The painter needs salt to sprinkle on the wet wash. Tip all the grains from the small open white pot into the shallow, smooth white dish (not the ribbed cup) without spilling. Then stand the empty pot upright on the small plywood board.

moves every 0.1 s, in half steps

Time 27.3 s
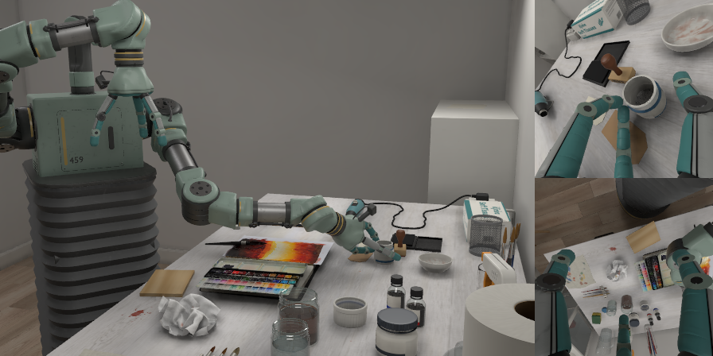C512 R428546565500600500589500545142t500418647i571541647m429541647e360503557 L571631628573551546549508413051t500582647i508495647m492495647e458592604

Lt500489502
Lt500489502
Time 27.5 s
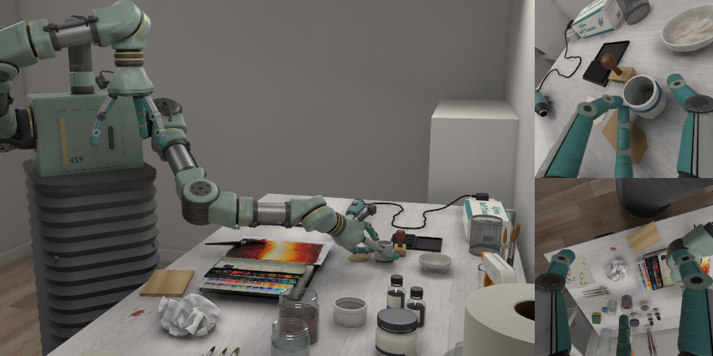C512 R428546565500600500589500545142t500418647i571541647m429541647e360503557 L571631628573551546549508413046t500573648i508495647m492495647e458592604

Lt500488501
Lt500489500
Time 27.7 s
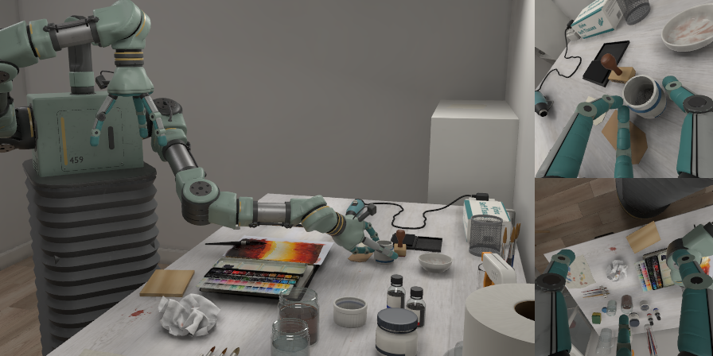C512 R428546565500600500589500545142t500418647i571541647m429541647e360503557 L571631628573551546549508413041t500566649i508495647m492495647e458592604

Lt500490499
L498496502t500490498
